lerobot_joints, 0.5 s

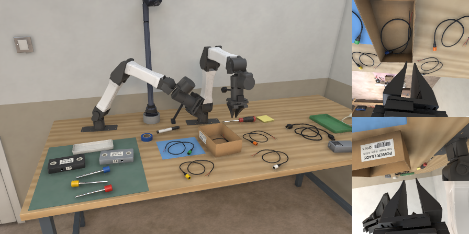R joints 63 33 77 20 59 -24, 253 237 119, -16 82 -55, -98 -20 -2, 26. L joints -13 7 86 77 90 -13, 353 377 162, 17 3 -98, -1 100 3, 16. Camera 1495 -71 692, -90 13 -41, 15 99 0
{"right_j1.pos": 63.0, "right_j2.pos": 33.2, "right_j3.pos": 76.7, "right_j4.pos": 19.9, "right_j5.pos": 59.1, "right_j6.pos": -24.4, "right_grip.pos": 35, "left_j1.pos": -13.0, "left_j2.pos": 7.4, "left_j3.pos": 86.0, "left_j4.pos": 76.5, "left_j5.pos": 89.7, "left_j6.pos": -12.5, "left_grip.pos": 21}

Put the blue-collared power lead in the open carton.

{"right_j1.pos": 58.5, "right_j2.pos": 24.1, "right_j3.pos": 82.5, "right_j4.pos": 25.7, "right_j5.pos": 56.0, "right_j6.pos": -27.9, "right_grip.pos": 35, "left_j1.pos": -13.1, "left_j2.pos": 7.4, "left_j3.pos": 85.9, "left_j4.pos": 77.4, "left_j5.pos": 89.3, "left_j6.pos": -12.7, "left_grip.pos": 21}
